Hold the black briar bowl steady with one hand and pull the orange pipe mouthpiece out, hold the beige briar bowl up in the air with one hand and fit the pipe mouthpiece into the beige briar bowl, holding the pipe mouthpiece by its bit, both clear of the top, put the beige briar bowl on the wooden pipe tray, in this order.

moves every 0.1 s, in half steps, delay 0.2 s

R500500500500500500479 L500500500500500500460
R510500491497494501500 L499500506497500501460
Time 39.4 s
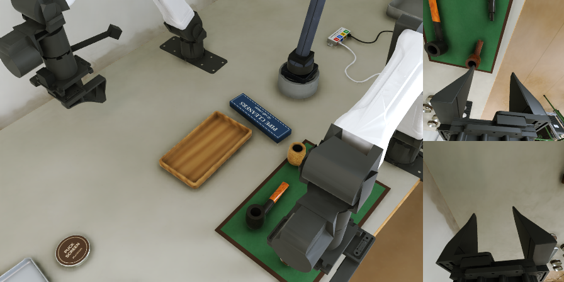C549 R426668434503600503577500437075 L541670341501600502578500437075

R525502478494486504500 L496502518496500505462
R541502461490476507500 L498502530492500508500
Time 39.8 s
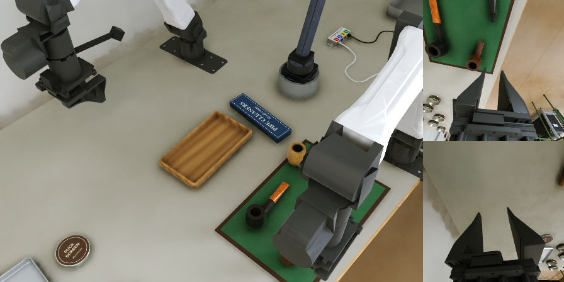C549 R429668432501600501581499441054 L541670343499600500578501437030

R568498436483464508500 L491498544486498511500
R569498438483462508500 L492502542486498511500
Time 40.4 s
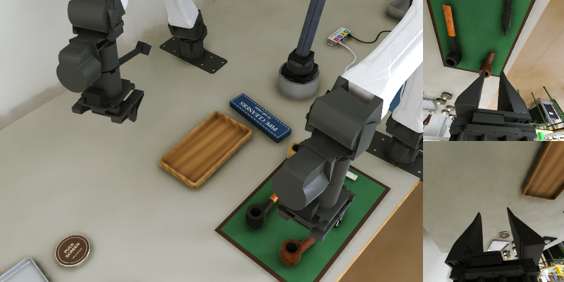C549 R447668414497599485596499473054 L539670354490599488578501437030

R568506434481462503500 L493502545484498511500
R569506432481462503500 L492502547486498511500
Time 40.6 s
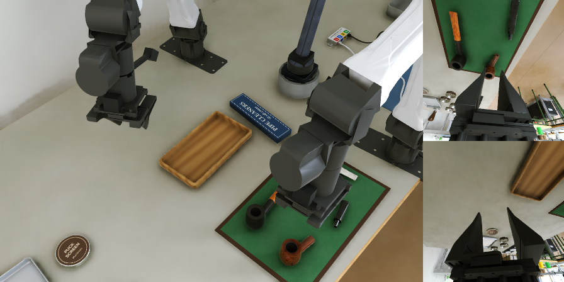C549 R454669408497598479599499484054 L538671359487598484578500437030

R571506433482462501500 L493502545486500511500
R573504434481462498500 L493504545487500510500
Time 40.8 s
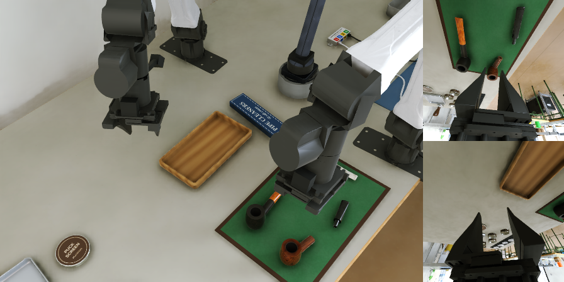C549 R460669402500596472600499497054 L537671363484596479578500438030

R571502433481462498500 L494504543487500510500
R569502432482462496500 L494504543486498511500
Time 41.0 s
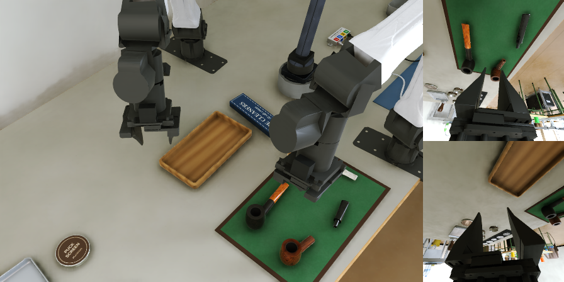C549 R467669396503594467600500509054 L536671367480595475578500437030

R569502432482462496500 L494504543486498511500
R570504435483462495500 L491502544486500511500
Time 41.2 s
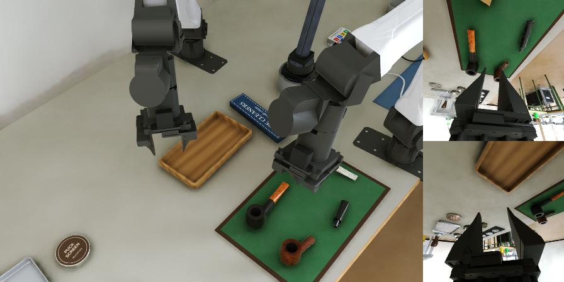C549 R473669390508592462598500521054 L536671371477593472578500437030

R570504435483462495500 L492502542486500511500
R570502435484462493500 L492502542486500511500
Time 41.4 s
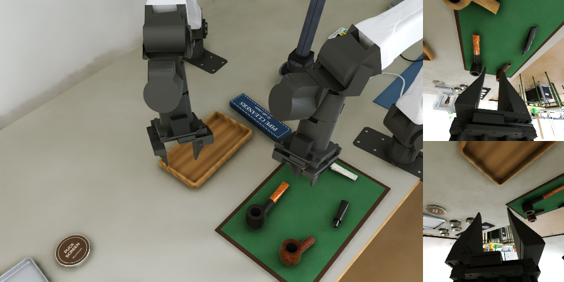C549 R480670384515590458595500533054 L535672376474591467578500438030

R572502436482462492500 L492502542487500510500
R573504438484462491500 L489508539489500510500
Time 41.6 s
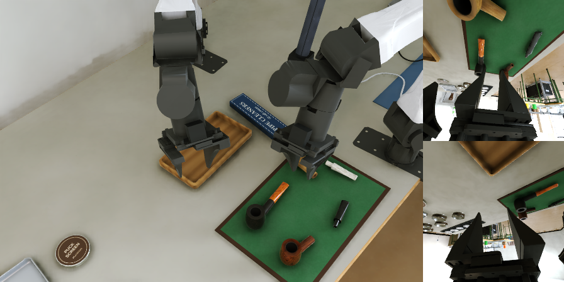C549 R486670378522587456590500544054 L534672380471588463578500438030

R575506439487462490500 L487518536489498510500
R578510442488462488500 L488532523490498509500
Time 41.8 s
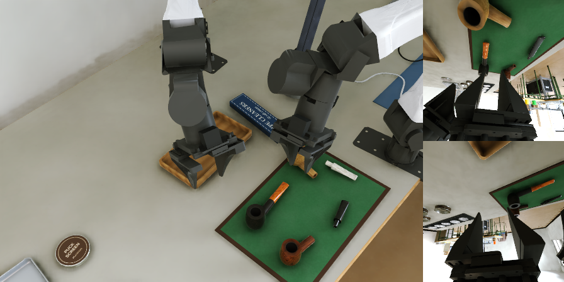C549 R493670372529584454584500554054 L533672384468586460578500438030

R579514450488462488500 L487542505492500503500
R570520470491470490500 L490542493
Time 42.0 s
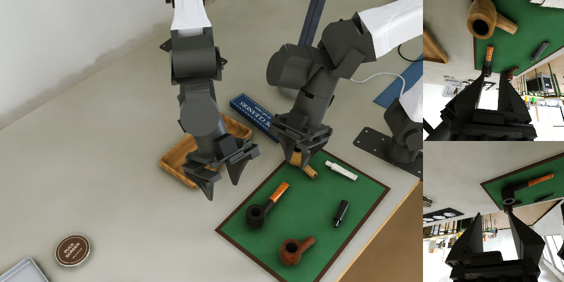C549 R500670366538581454577500564054 L532674387466584457579500438030

R554526491494482493500 L491534492
R534526506497492497500 L494520493
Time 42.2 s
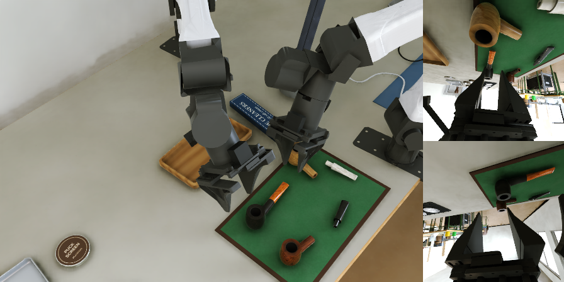C549 R507671362546577456569500573054 L531678387465582455579500438030

R521522507 L496512494
R511510505
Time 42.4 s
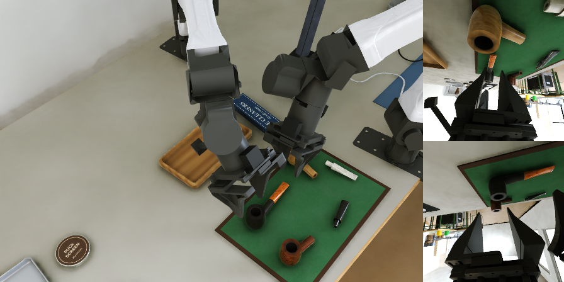C549 R511673362550575457565500576054 L530680386465582455578499438030

R505498502498498499500
hold
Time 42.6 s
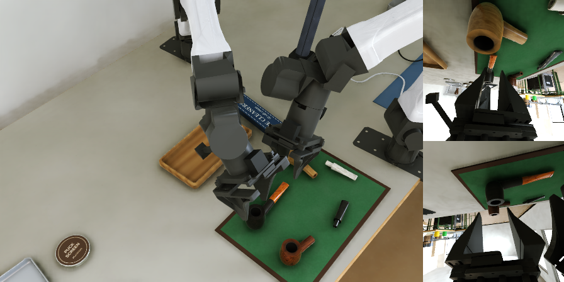C549 R513677362550576458565500576054 L530681386465582455579500438030

hold
hold
R505504502496496494500 L498516495502500501500
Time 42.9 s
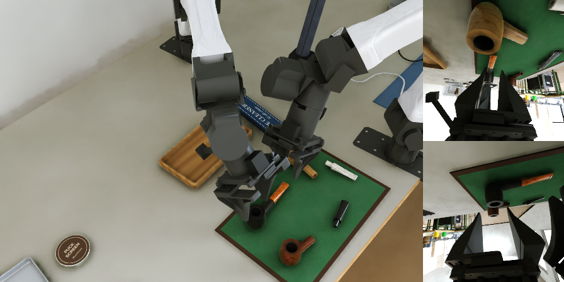C549 R513677362550576458565500576054 L530681386465582455579500438030

R507518505495494491500 L493528490503498503500
R508524506495494491500 L493534490
R502522501 L496532494502498501500
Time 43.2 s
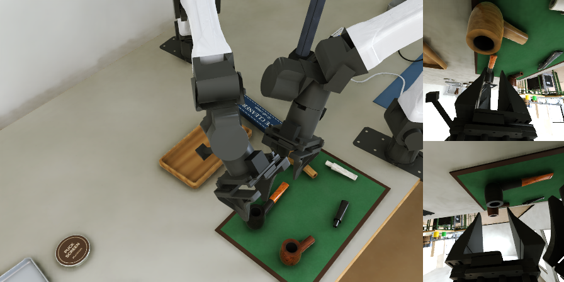C549 R512677362551575458564500577054 L529682386464582455579500438030

R498520499 L499528497
R498518499498500499500 L501528498502500501500
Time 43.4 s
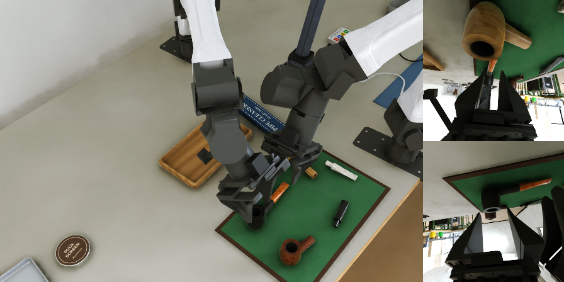C549 R514681363555573458562498578054 L529685384464582455579502439030

R498520499 L501528498
R496520498500500500500 L501526498
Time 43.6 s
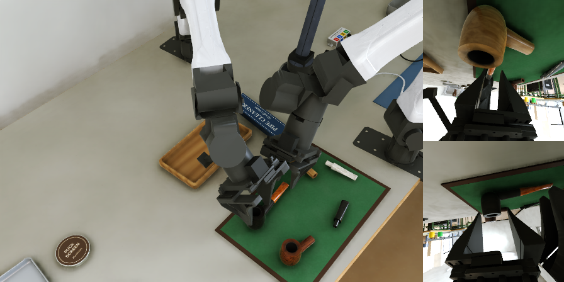C549 R514683363555572458562498578054 L528688384464582455579502439030

R496516498 L501518498
hold
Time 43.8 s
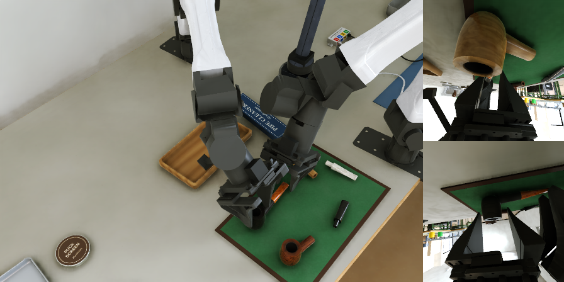C549 R514685363555572458562498578054 L528690384464582456579503439030

hold
R497512503503500499460
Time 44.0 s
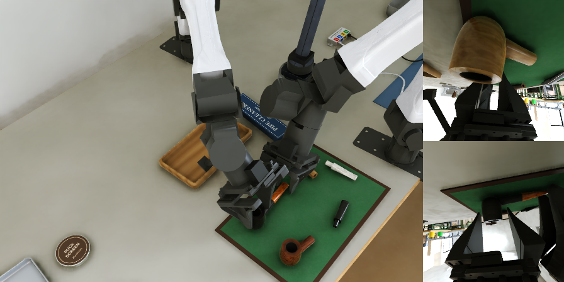C549 R514685363555572457562499578054 L528691384463582456579503439030

R497512503503500499460
R497512501502498501460
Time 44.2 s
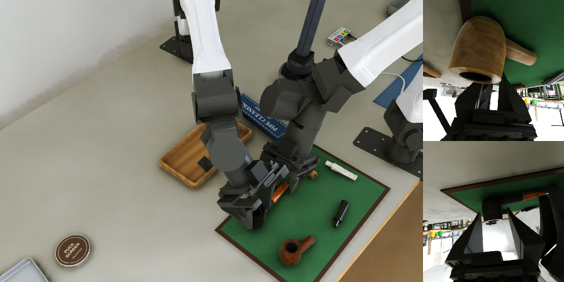C549 R514685363555572457562499578054 L528691384463582456579503439030

R499512502502498501490
R499512502502500501490 L502510501500500500470
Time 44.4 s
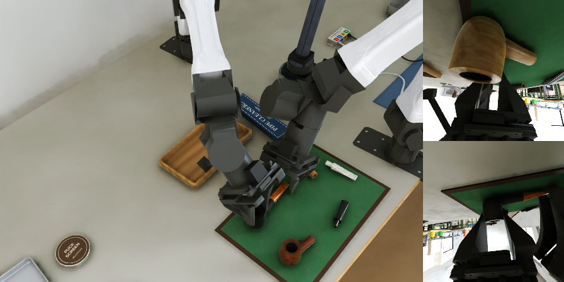C549 R514685363555572458562499578036 L528691384463582456579503439030

R497512501503500499490
hold
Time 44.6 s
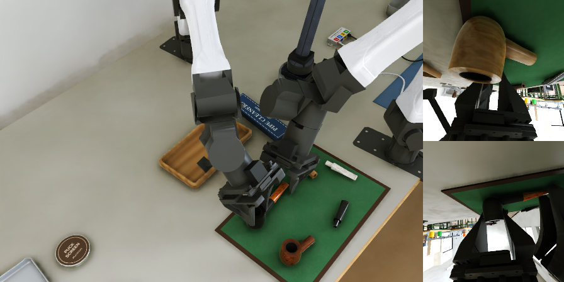C549 R514685363555572458562499579036 L528691384463582456579503439030

hold
hold
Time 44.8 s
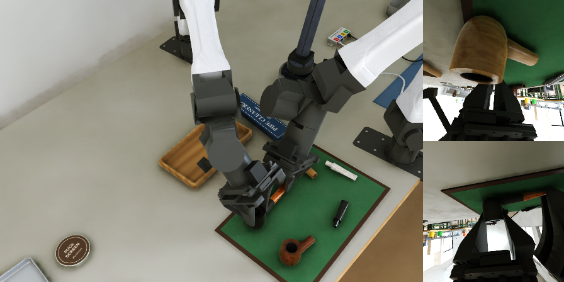C549 R514685363555572457562499578036 L528691384462581456579503439014

R498512504
hold
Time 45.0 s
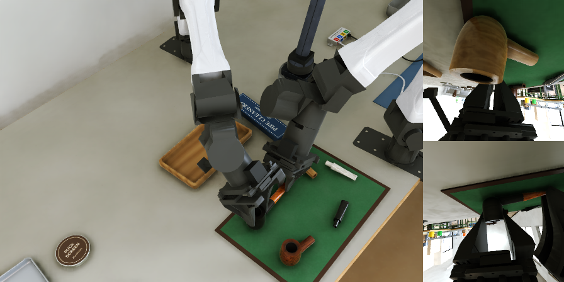C549 R514685363556571457562499578036 L528691384462581456579503439013

hold
R486522502511506500500 L517506501506506487500
R475532502518514499500 L527502503512512477500
R468542503522518499500 L538498508516516468500
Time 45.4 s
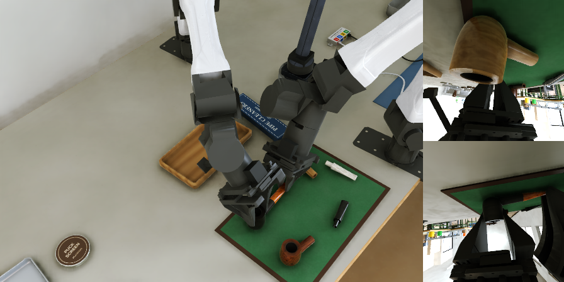C549 R514685363555572457562498578036 L528691384463582456579503439013

R459552504524522500500 L546498514518518464500
R446564503528524501500 L560498518519520456500
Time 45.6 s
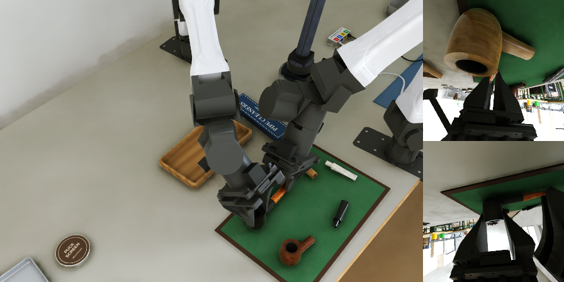C549 R513685362555572458565494576036 L529689383465585460577501436013

R435574504528524506500 L573498523520520450500
R424586504526526509500 L584496528520520443500
